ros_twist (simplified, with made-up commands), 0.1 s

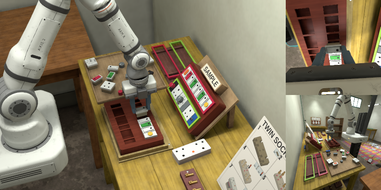R 456 53 94, 0 0 -100, 100 1 0, 42. Base. Camera 177 -1162 1225, 18 74 -65, 96 -28 -6

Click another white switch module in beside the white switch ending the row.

twist: {linear: {x: 0.007, y: -0.007, z: -0.046}, angular: {x: 0.00, y: 0.00, z: 0.00}}
gripper: {position: 0.032}
cmd_vel: {linear: {x: 0.000, y: 0.000}, angular: {z: 0.00}}
